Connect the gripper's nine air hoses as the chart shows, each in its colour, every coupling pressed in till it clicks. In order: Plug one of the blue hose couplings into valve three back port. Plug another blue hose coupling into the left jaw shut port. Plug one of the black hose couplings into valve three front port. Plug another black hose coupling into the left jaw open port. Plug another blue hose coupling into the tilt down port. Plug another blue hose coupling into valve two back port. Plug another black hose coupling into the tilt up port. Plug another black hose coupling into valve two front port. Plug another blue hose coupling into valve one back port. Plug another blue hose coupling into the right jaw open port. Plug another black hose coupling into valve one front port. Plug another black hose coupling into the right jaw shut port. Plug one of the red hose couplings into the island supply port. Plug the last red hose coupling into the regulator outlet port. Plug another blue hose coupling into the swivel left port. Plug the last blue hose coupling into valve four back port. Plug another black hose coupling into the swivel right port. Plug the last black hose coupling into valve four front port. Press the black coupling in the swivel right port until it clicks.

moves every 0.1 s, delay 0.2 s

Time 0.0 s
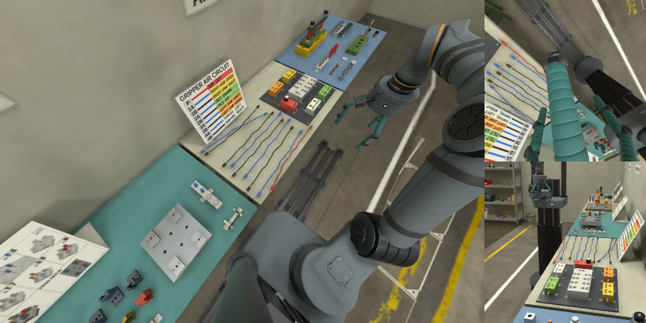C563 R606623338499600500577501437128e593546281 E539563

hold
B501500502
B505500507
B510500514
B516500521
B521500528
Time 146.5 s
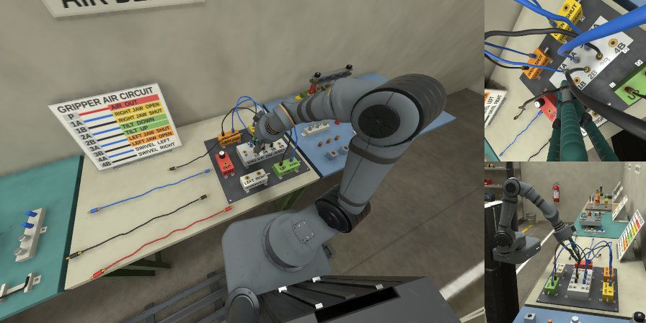C555 R518640372476586546596513527011e562542298 E487555

R499513501504509513500
R497509500502505508500
R498505500501502504500
hold
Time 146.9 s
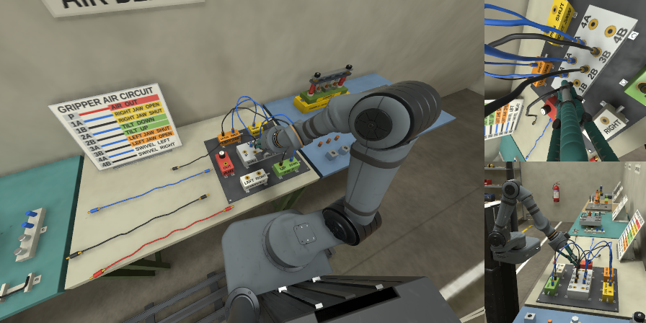C555 R520647373467576556594531513011e562545299 E487555

hold
hold
hold
hold
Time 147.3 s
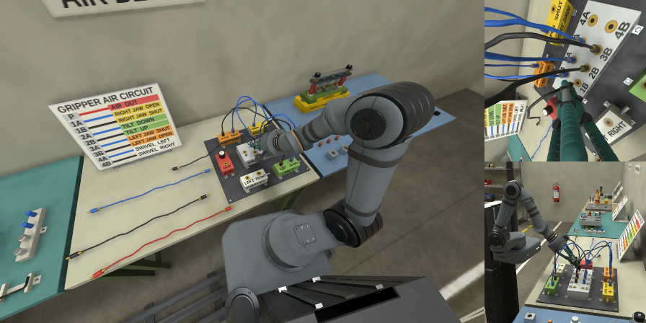C555 R519648373465574557593535512011e561546300 E487555

R500500500
R501502499
R502506497499500501500
R503508497
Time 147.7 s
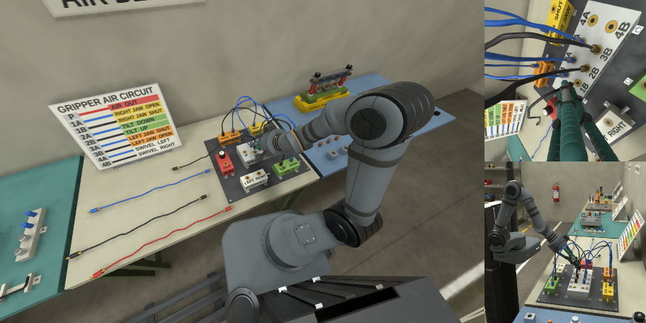C555 R519648373465574557593534512011e561546300 E487555

R502507499
R501507499e498506502
R500507499e498505500
R500506499
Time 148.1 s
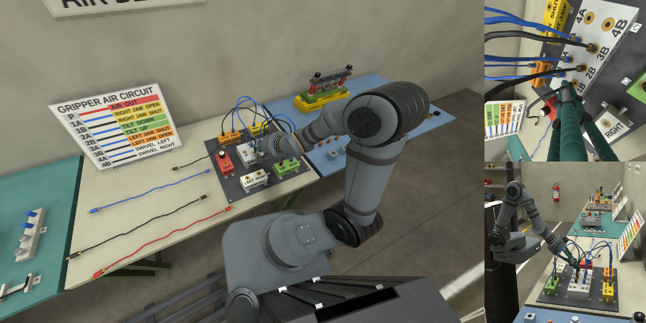C555 R520651372465574557593535511011e561546302 E487555

R500507500499500500500
R500507500
R500506500
hold
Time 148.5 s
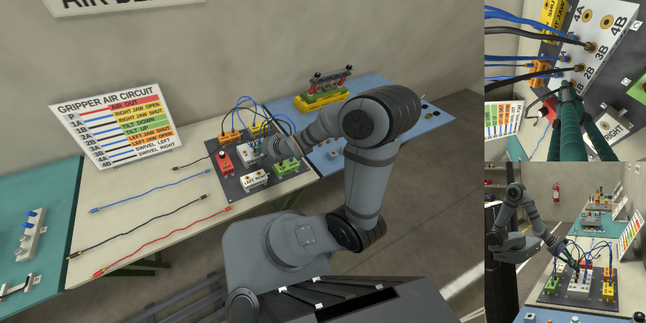C555 R520654372465574557593535511011e560548303 E487555

hold
R500506500
R500509501
R499513501498500499500
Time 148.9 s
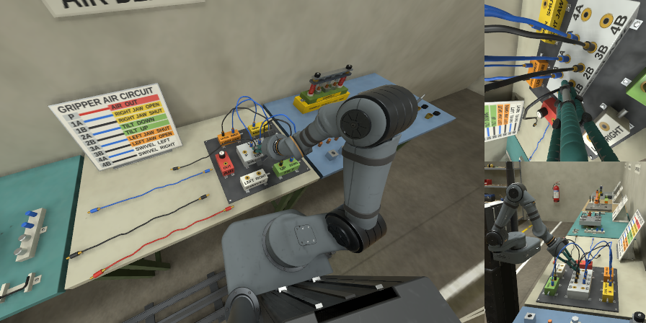C555 R520654372465574557593535511011e560549303 E487555

R499515501
R500514501
R500510500
R500507500
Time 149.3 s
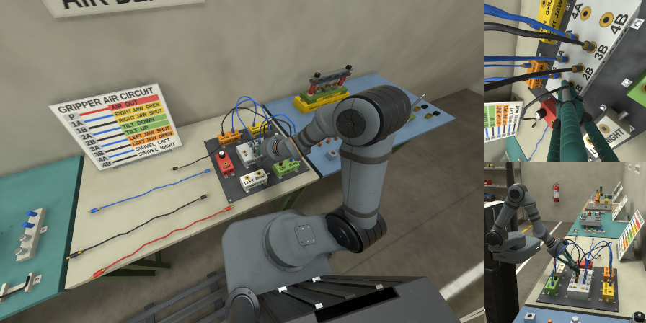C555 R520656373465574557593535511012e559550305 E487555

R500503499498500499500
R500502499
R500502499499500500500
hold
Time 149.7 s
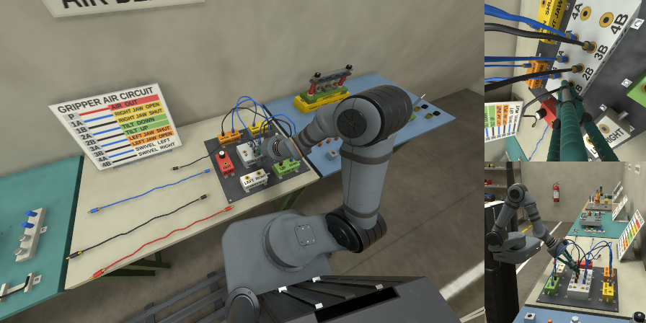C555 R520656372465574557593535511012e559550305 E487555

hold
hold
R500501499
R500500499
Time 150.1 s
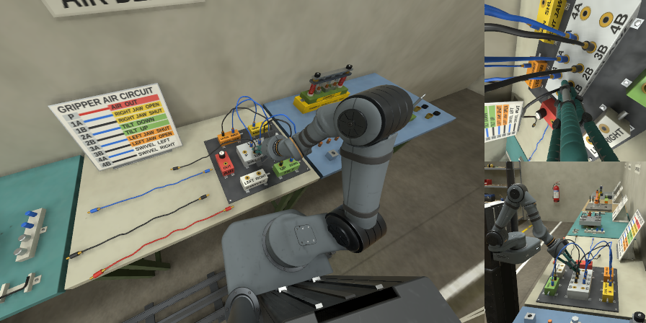C555 R520656372465574557593536511012e559550305 E487555

R500499499
R500498499
hold
hold
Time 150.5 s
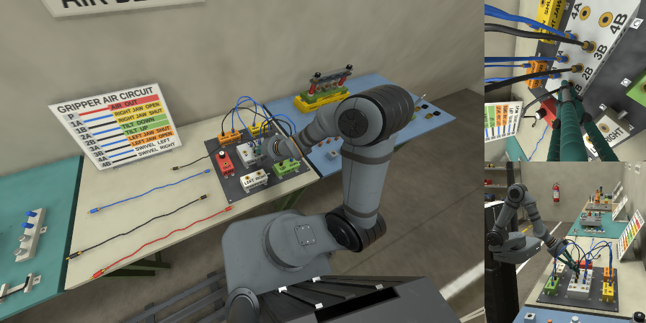C555 R520656372465575556593535511011e559549304 E487555

hold
hold
R500498500500500500513
hold
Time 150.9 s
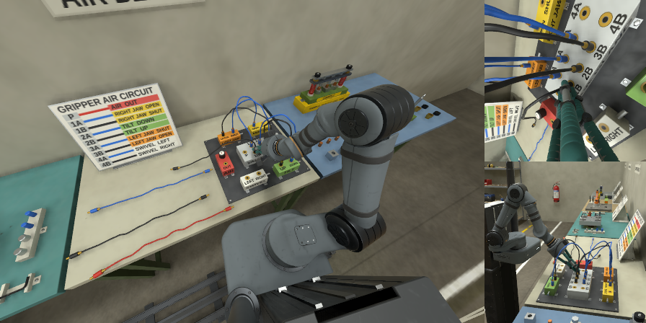C555 R520656371465575556593535511011e559549304 E487555

hold
hold
hold
hold
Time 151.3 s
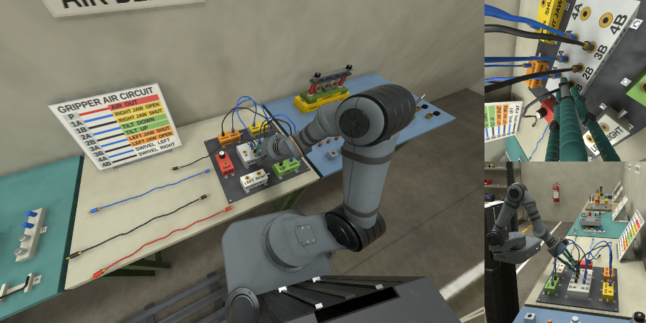C555 R520655372465575556593535511025e559549304 E487555

R501497497
R504491492
R504485487499501501500
R501483483497503502500
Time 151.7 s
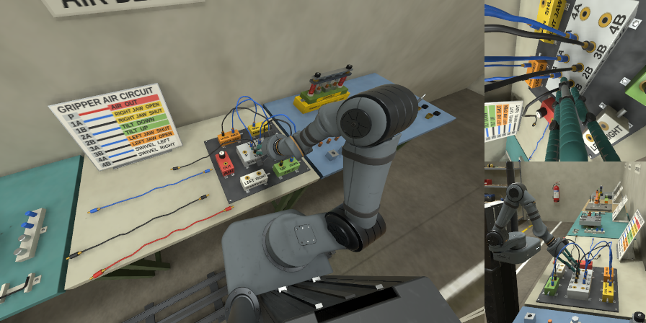C555 R521654371465575556593535511025e560549303 E487555

R492487482492506502500
R479495484487509503500
R467502484484512505500
R460506483481514506500
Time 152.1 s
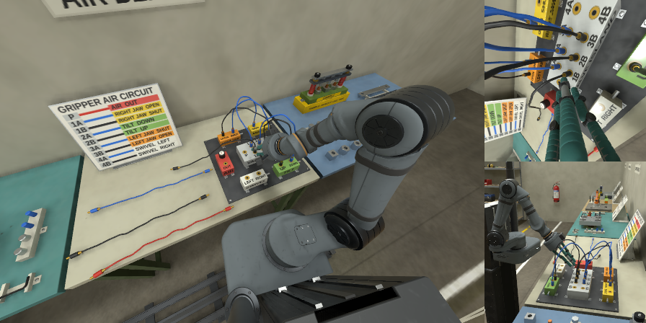C555 R519648364466578552592539501025e563544295 E487555

R458506481480515507500e481506514
R457506483479515507500e481503522
R457507486479515507500
R457506484479515507500
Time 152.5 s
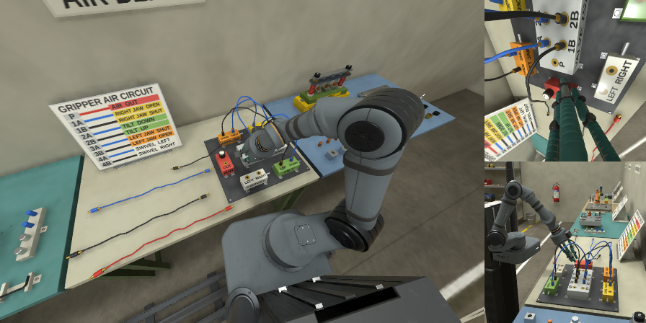C555 R502650357468588536586543471025e556546297 E487555

R458505483480515508500
R458506488480515508500
R458506491481516507500
R457505493481516507500
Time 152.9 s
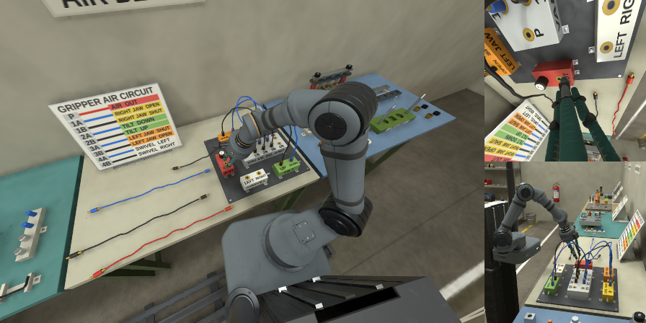C555 R484652350465592515571537439025e547549306 E487555

R458505496481516508500
R458505501481517508500
R458505507482517508500
R457504514482518508500
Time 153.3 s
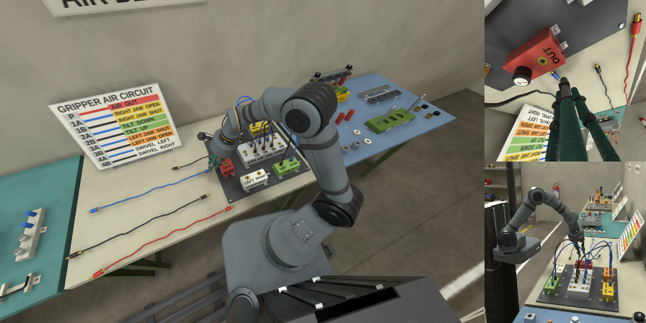C555 R466655347457590497550521416025e536555316 E487555

R458504520482518507500
R459504525483519507500
R462506526484519507500
R466509522484519508500
